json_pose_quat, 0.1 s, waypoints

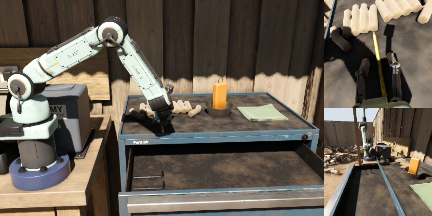R 174 -380 977, 81 0 -59, 0 -100 0, 36. Camera -802 -338 1371, 94 -4 -33, -5 -100 -1
{"arm": {"position": [0.174, -0.380, 0.977], "rotation": [0.001, -0.891, -0.001, -0.454], "gripper": 0.036}}

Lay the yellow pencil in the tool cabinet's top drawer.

{"arm": {"position": [0.173, -0.380, 0.978], "rotation": [-0.001, -0.891, 0.001, -0.453], "gripper": 0.000}}
